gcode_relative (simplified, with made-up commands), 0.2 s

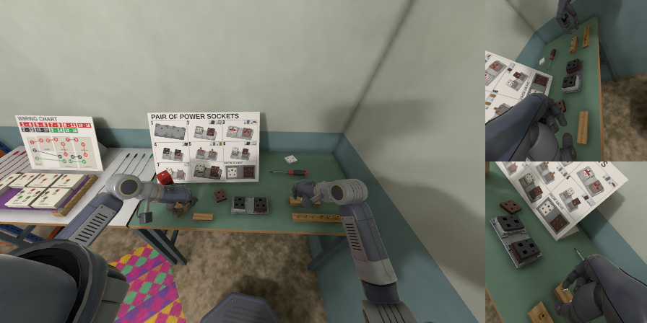R 501 -148 122, 0 1 -100, 84 54 1, 11, tips 15 28 125, 15 65 126, 6 43 74, -10 40 66, -22 39 60. L 384 280 132, 0 0 -100, -64 77 0, 4, tips 17 -33 107, 18 -61 108, 6 -43 74, -10 -40 66, -21 -39 60. Base. Camera 113 14 693, 70 12 -70, 17 -99 0

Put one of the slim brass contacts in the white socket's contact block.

T1 G91 G1 X-1.5 Y-30.1 Z-5.8 A0.1 B0.4 C-7.9 S10.8
T2 G91 G1 X0.0 Y0.0 Z0.0 A0.0 B0.0 C0.0 S4.2
